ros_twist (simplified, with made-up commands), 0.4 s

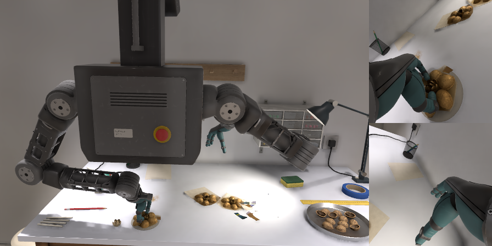R 487 -258 945, 1 0 -100, 76 64 1, 96, tips 15 -12 123, 21 106 124, 4 106 125, -13 107 122. L 158 42 757, -1 0 -100, -98 20 1, 18, tips 16 -23 107, 18 -67 107, 7 -45 62, -10 -44 55. Base. Camera -762 -145 1395, 97 4 -25, 4 -100 2

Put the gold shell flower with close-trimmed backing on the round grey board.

right_twist: {linear: {x: 0.000, y: 0.000, z: 0.000}, angular: {x: 0.00, y: 0.00, z: 0.00}}
right_gripper: {position: 0.096}
right_thumb: {thumb_x: 0.000, thumb_y: 0.000, thumb_z: 0.000}
right_index: {index_x: 0.000, index_y: 0.000, index_z: 0.000}
right_middle: {middle_x: 0.000, middle_y: 0.000, middle_z: 0.000}
right_ring: {ring_x: 0.000, ring_y: 0.000, ring_z: 0.000}
left_twist: {linear: {x: 0.000, y: 0.000, z: 0.003}, angular: {x: 0.00, y: 0.00, z: 0.00}}
left_gripper: {position: 0.024}
left_thumb: {thumb_x: -0.002, thumb_y: 0.023, thumb_z: 0.006}
left_index: {index_x: -0.003, index_y: -0.028, index_z: 0.004}
left_middle: {middle_x: 0.000, middle_y: 0.000, middle_z: 0.000}
left_ring: {ring_x: 0.000, ring_y: 0.000, ring_z: 0.000}
cmd_vel: {linear: {x: 0.000, y: 0.000}, angular: {z: 0.000}}
